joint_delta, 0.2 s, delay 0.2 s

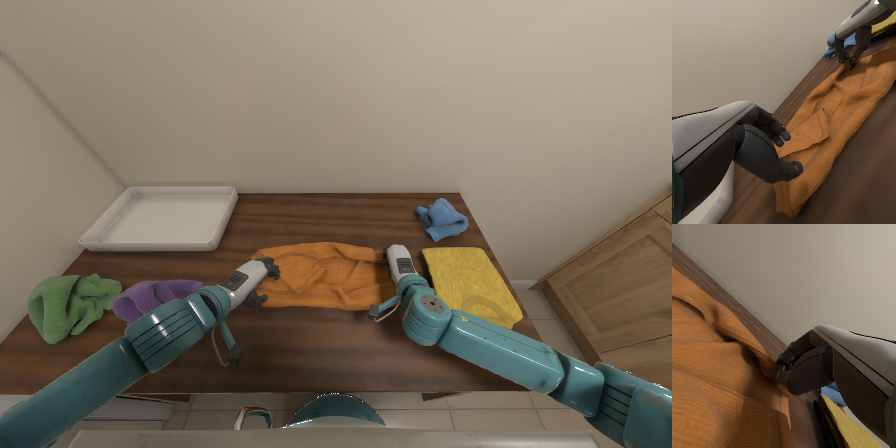R joints 25 38 -63 119 -32 -68 79, 474 -143 828, 50 1 -87, 87 0 50, 0, tips 17 44 122, 22 57 125, 4 53 124. L joints 3 47 -33 142 3 -59 41, 380 154 874, 28 -13 -95, -89 34 -31, 36, tips 15 -21 124, 21 -73 125, 4 -73 125. Torso joints 301. Base. Head 0 49. Camera 149 0 1353, 66 0 -75, 0 -100 0

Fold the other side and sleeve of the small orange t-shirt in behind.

Rt503530483i497475488m501490494 L463519494483462626485501t500500500i500500500m500501500 B500500500 E501500
